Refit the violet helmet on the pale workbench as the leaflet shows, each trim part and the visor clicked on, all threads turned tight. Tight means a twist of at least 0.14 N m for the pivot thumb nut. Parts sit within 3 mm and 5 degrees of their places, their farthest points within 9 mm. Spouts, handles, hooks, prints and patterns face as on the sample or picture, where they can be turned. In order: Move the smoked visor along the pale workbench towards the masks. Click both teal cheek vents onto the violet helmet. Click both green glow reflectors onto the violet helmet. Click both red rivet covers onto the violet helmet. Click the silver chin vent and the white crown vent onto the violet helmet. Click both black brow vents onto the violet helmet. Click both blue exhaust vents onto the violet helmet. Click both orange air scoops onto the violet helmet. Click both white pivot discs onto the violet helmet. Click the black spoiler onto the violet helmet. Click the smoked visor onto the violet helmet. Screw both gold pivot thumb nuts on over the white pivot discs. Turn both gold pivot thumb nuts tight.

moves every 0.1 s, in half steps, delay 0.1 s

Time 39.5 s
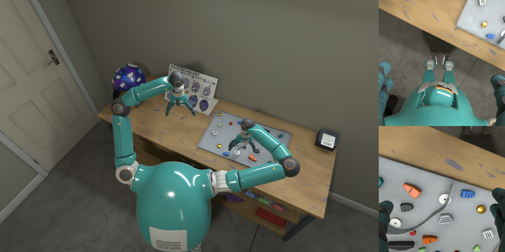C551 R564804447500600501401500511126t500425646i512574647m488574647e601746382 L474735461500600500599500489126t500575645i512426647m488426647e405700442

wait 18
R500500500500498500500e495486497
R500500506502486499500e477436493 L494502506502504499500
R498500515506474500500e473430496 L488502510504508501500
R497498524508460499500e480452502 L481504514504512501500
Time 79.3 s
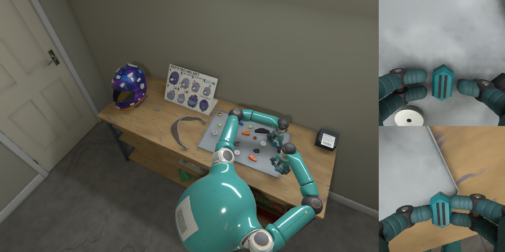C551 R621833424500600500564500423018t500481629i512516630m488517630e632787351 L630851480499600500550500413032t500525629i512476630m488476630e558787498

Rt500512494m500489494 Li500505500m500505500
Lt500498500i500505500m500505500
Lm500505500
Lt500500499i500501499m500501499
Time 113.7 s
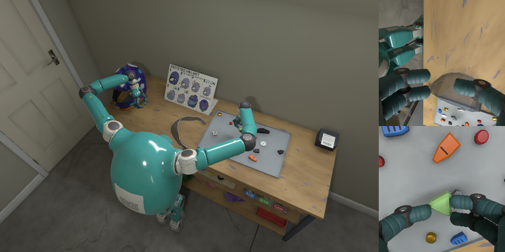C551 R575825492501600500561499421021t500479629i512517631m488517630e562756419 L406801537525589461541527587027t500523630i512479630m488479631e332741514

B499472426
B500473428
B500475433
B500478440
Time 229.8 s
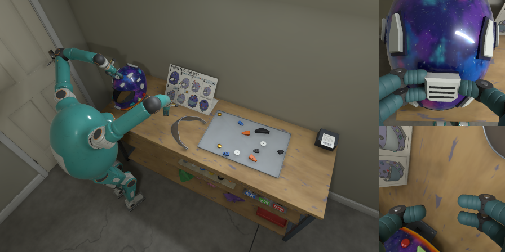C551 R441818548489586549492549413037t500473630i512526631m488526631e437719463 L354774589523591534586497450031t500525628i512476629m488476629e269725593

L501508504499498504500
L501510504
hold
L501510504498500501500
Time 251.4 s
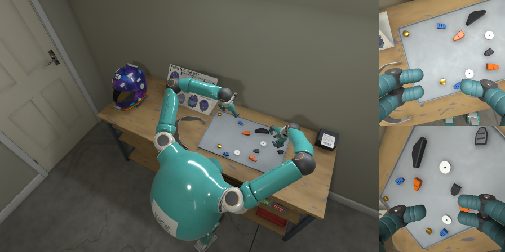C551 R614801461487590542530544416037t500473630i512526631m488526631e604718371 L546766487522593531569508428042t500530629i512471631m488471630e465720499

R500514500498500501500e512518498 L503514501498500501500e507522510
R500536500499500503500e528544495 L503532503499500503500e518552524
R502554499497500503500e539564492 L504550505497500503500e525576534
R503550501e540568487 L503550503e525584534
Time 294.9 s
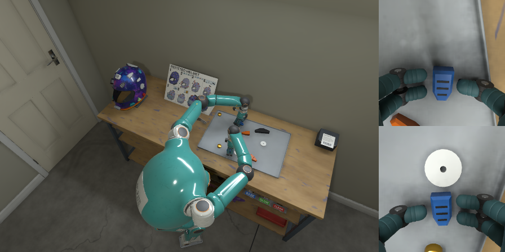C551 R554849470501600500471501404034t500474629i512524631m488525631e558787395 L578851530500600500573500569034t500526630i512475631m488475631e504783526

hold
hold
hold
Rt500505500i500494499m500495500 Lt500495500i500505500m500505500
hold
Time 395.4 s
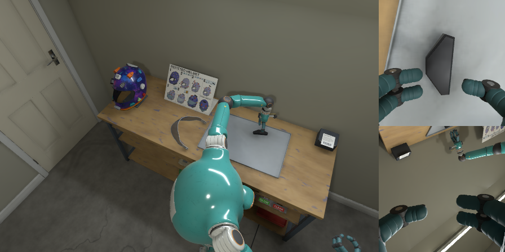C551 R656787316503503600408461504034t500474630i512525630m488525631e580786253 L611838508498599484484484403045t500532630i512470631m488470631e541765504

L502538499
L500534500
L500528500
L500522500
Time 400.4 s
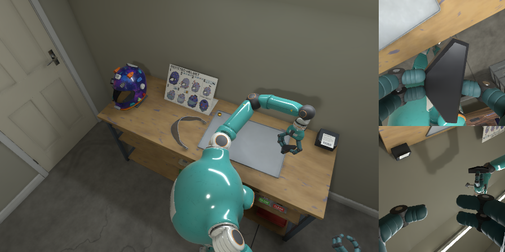C551 R656787316503503600408461504034t500474630i512525630m488525631e580786253 L613766418479594473551487415036t500527629i512474630m488474630e577740483

B491506502
B483511503
B477515504
B471519505
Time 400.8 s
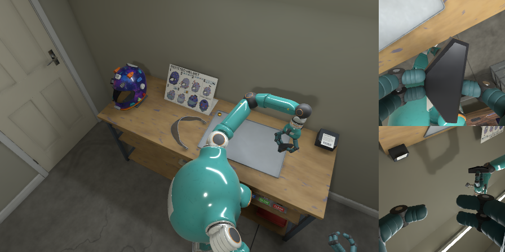C551 R653787318502503600408461503034t500474630i512525630m488525631e576786255 L610767421478594473551488415036t500527629i512474630m488474630e573740486

Lt500487496i500513495m500513494 B465523506
B460526507
B456529508
B452531508
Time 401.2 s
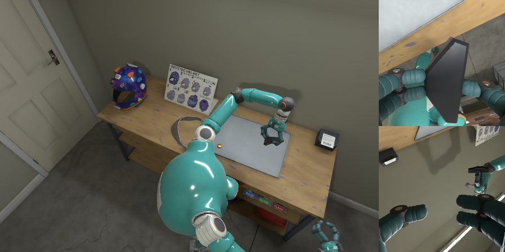C551 R636787333500503600408461501034t500474630i512525630m488525631e564786266 L591766434479594473553487416036t500527629i512474630m488474630e556740496

B448533509
B446535509
B444537510
B443537510
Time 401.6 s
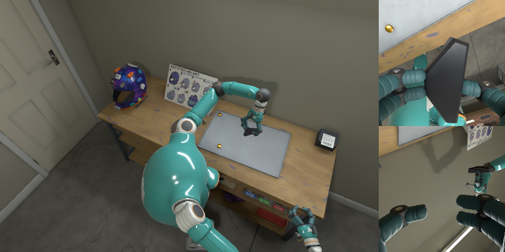C551 R614787351497503600408461499034t500474630i512525630m488525631e544786282 L566766451480594472555487417036t500527629i512474630m488474630e530740511

B443537510
L501500497 B444537510
B445535510
B447534510
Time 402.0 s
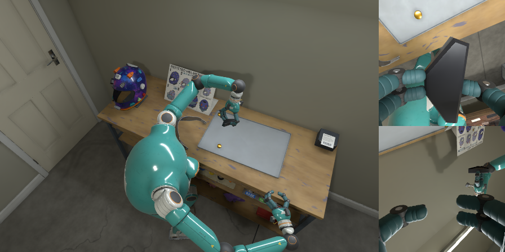C551 R589786370494503600408462496034t500474630i512525630m488525631e521786299 L538766468481594471558487419036t500527629i512474630m488474630e500740528

B450532509
B454530508
B458527507
B463524506
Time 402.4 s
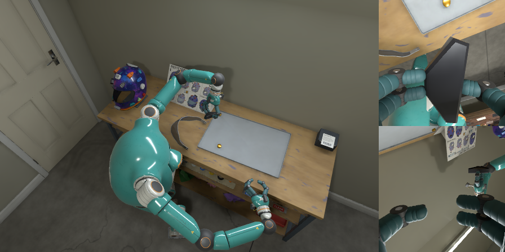C551 R567786386492503600408462493034t500474630i512525630m488525631e500786313 L513766483482594471560487421036t500527629i512474630m488474630e473740541

B469521506
B475517505
B481512503
B488508502
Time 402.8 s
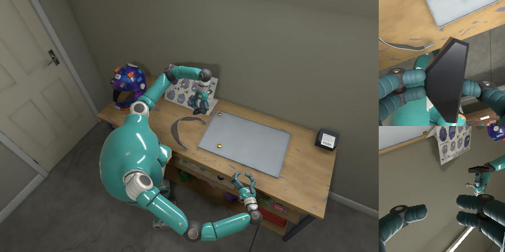C551 R553786395490503599408462492034t500474630i512525630m488525631e487786322 L498766491482594471561487422036t500527629i512474630m488474630e455740550

B494504501
B497502501
B495504501
B491508502
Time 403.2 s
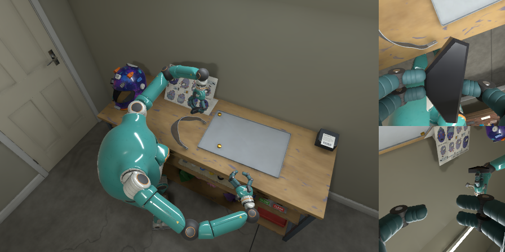C551 R551787397490503599408461492034t500474630i512525630m488525631e483786324 L495766493482594471561487422036t500527629i512474630m488474630e451740552

B486512503
B481516504
B476520505
B473523505
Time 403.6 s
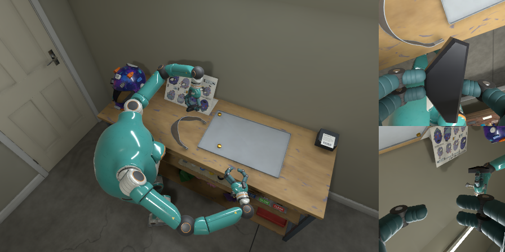C551 R545787402489503599408461491034t500474630i512525630m488525631e478786329 L489766497482594471562487422036t500527629i512474630m488474630e444740556

B470525506
B466528507
B463531508
B461533508
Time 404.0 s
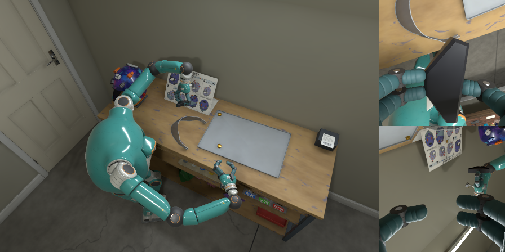C551 R529787415487503599408461489034t500474630i512525630m488525631e465786339 L470766509483594470564487424036t500527629i512474630m488474630e427740566

B459534509
B457535509
B455537509
B455538509
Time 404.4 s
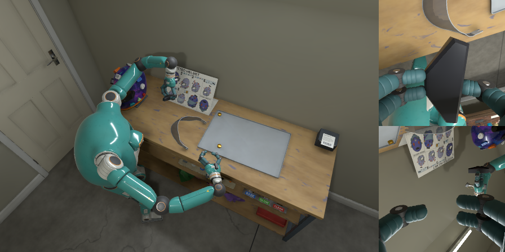C551 R511787429484503599409461487034t500474630i512525630m488525631e448786353 L451766522484594470565487425036t500527629i512474630m488474630e403740579

B455538510
B455537510
B455537509
B457536509
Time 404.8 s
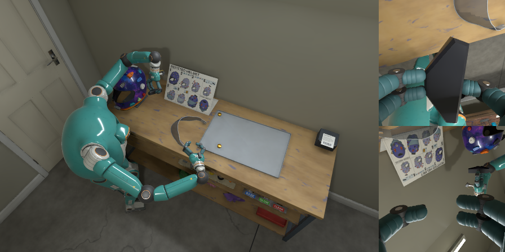C551 R486787448481503598409461484034t500474630i512525630m488525631e428786368 L423766539485594469568487428036t500527629i512474630m488474630e376740593

B458535509
B460533508
B463531508
B466529507
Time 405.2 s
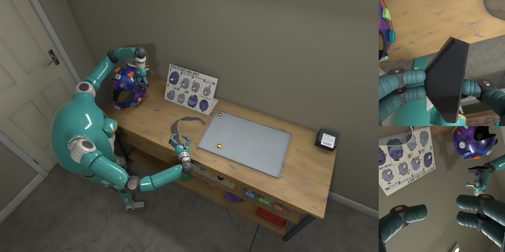C551 R465786463479503598410462481034t500474630i512525630m488525631e409786381 L399766552486594469570487429036t500527629i512474630m488474630e351740604

B469526507
B472523506
B475520505
B480517504
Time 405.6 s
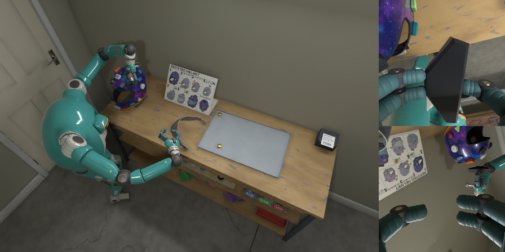C551 R450786473477503597410461479034t500474630i512525630m488525631e394786391 L382766561486594469571487431036t500527629i512474630m488474630e332740613

B484513503
B489510502
B493506502
hold
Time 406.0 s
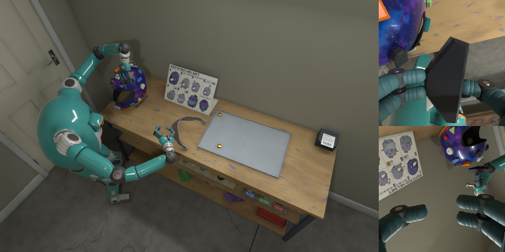C551 R443786477476503597410462479034t500474630i512525630m488525631e386786396 L374766565487594468572487431036t500527629i512474630m488474630e322740617

hold
hold
hold
hold
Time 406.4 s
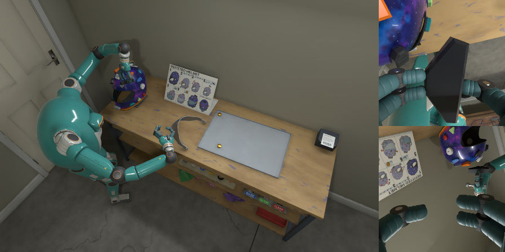C551 R442787478476503597410461479034t500474630i512525630m488525631e386786397 L374766565487594468572487431036t500527629i512474630m488474630e321740617

hold
hold
L504498501501498502500
L518490511502488508500e513484489
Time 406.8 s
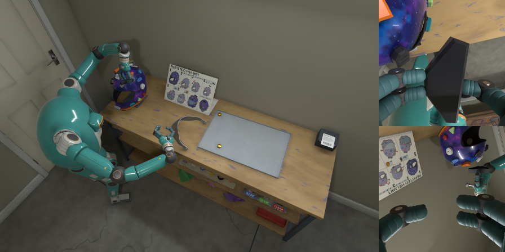C551 R442787478476503597410461479034t500474630i512525630m488525631e386786397 L373766565487594468572487432036t500527629i512474630m488474630e321740618

L536480526505476515500e523470480
L556472550508456527500e533448466
L568472569513438536500e540434454
L558476584518428536500e536438453
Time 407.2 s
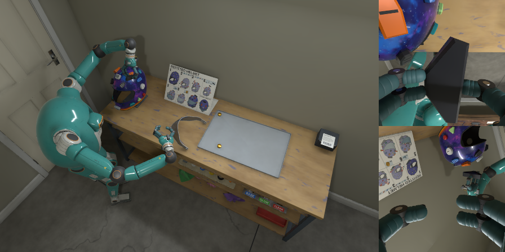C551 R442786478476503597410461479034t500474630i512525630m488525631e386786397 L383762573479593469587503452036t500527629i512474630m488474630e326734613

L543482591521422533500e532448456
L526488595520424529500e521452460
L509494594520428523500e512460471
L496496594519430521500e505472477
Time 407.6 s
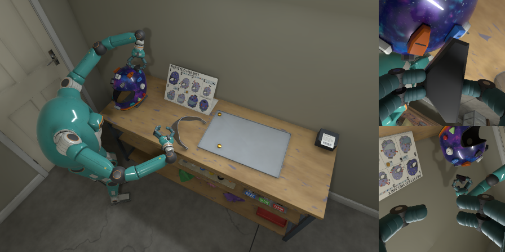C551 R442787478476503597410461479034t500474630i512525630m488525631e386786397 L391759593474591468595530507036t500527629i512474630m488474630e333722603

L478504601521424521500e492482496
L460510607522420518500e469492520
L445516599519426515500
L439524580516438510500
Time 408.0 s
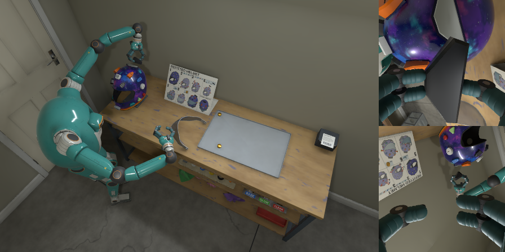C551 R442786478476503597410461479034t500474630i512525630m488525631e386786397 L385759615480593469570536562036t500527629i512474630m488474630e330718603

L449532552513456507500
L464530526508474504500
L482518510505488503500
L495506504503496501500
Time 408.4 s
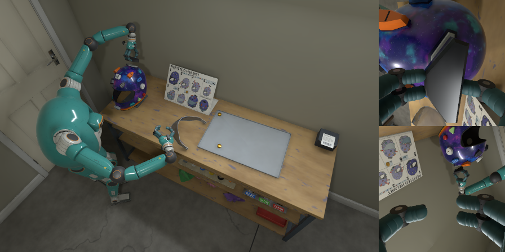C551 R442787478476503597410461479034t500474630i512525630m488525631e386786397 L375766625484594470547534582036t500527629i512474630m488474630e317718611

L500500500
hold
hold
L497510497
L494520495
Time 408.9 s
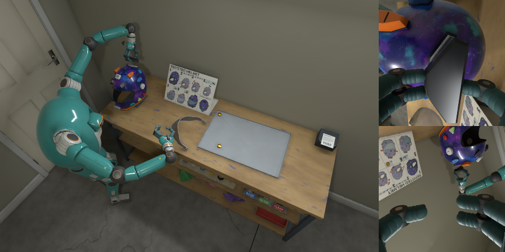C551 R442787478476503597410461479034t500474630i512525630m488525631e386786397 L375766625484594471546533582036t500527629i512474630m488474630e316718612

L492524496
L492524494501500502500
L494520494
L496516493
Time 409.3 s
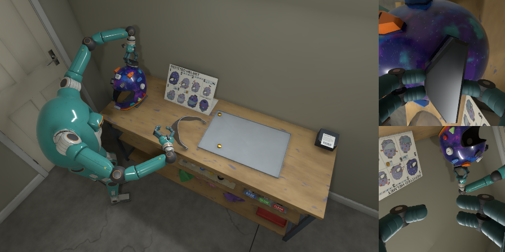C551 R442787478476503597410461479034t500474630i512525630m488525631e386786397 L373771624483594471546533582036t500527629i512474630m488474630e313719613

L496512495
L497508497
L499506498
L499506498
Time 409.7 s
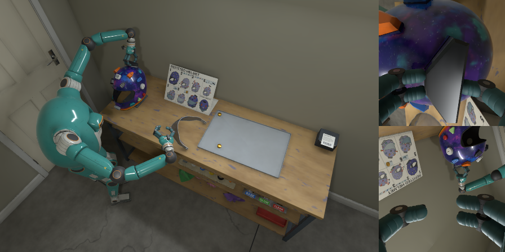C551 R442787478476503597410461479034t500474630i512525630m488525631e386786397 L372774623483594471546533582036t500527629i512474630m488474630e312719614

L499506498
L499504498
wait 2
L499508496t500484495i500515493m500514494
L496512495t500479491i500519490m500519491
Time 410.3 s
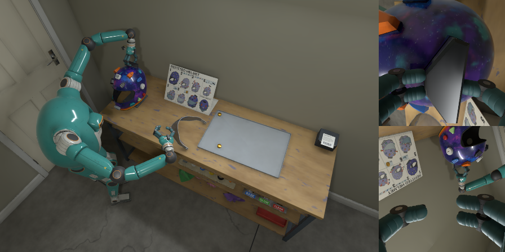C551 R442787478476503597410461479034t500474630i512525630m488525631e386786397 L372774623484594471546533582036t500528629i512474630m488474630e311720614

L496516493i500520490
L496520493t500478491
L495522491t500477489i500518493m500518493
L495524491
